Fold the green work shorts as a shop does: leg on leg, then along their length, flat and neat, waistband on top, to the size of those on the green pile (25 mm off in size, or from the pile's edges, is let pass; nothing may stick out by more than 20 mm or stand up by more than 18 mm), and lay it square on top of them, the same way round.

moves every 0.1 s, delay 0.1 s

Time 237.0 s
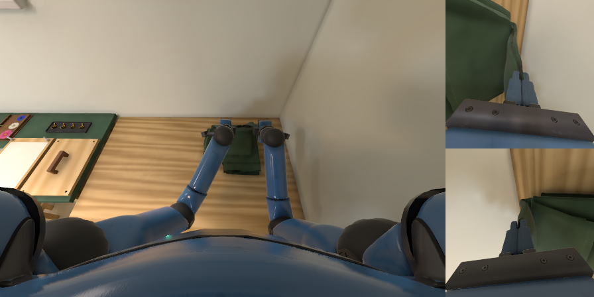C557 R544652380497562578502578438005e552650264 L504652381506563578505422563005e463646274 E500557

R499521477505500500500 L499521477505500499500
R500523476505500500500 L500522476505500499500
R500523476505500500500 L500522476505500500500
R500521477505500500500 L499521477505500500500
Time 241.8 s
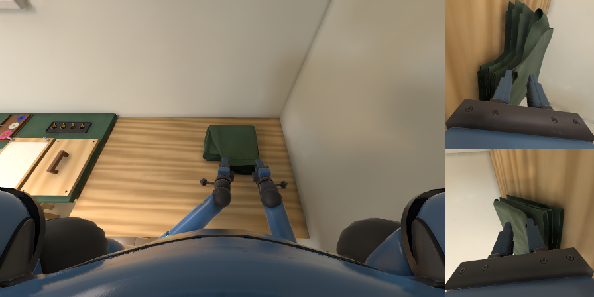C557 R544675341497547588501588453032e560645211 L503675342507547588504412547031e437651239 E500557

R500494492 L499495492500500500504
R500495493 L500496493
R500497495 L500496495
hold
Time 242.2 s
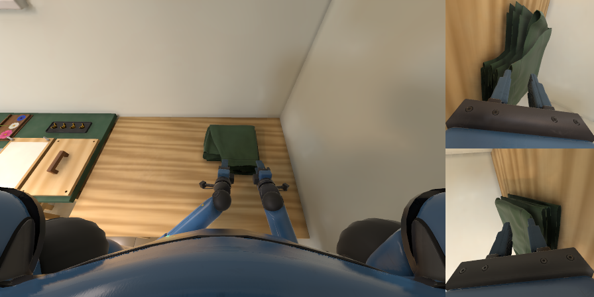C557 R544673338497547588501588453032e561644209 L502673339507547588504412547035e436651238 E500557

R500499500501500500503
hold
hold
hold
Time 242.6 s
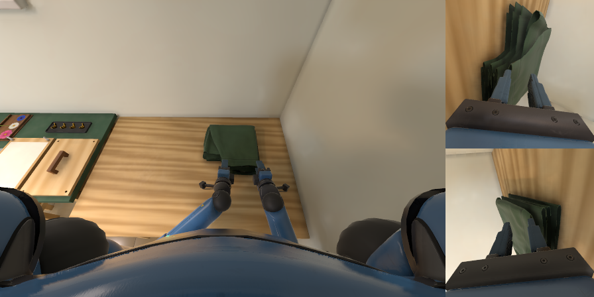C557 R544673338497546589501589454032e561643208 L502673339507547588504412547035e436651238 E500557

hold
hold
hold
R500496503497504505500 L498496503497496496500
R500492506494508509503 L497492506494493491504
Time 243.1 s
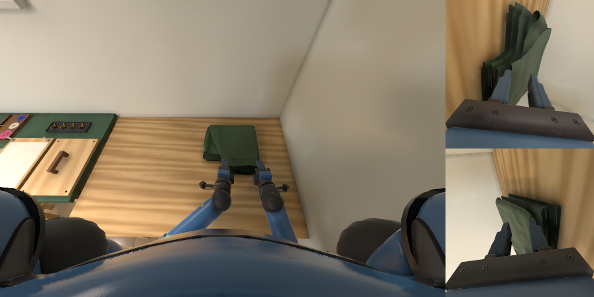C557 R544672339498548588498588452035e561644209 L502672340506549587500413549035e436651238 E500557

R499488508493509510500 L496488509493491490500
R498486511493509511500 L495486510493491490506
R498485513493509511500 L495485512493491490500
R498485513493509510504 L495485513492491490505
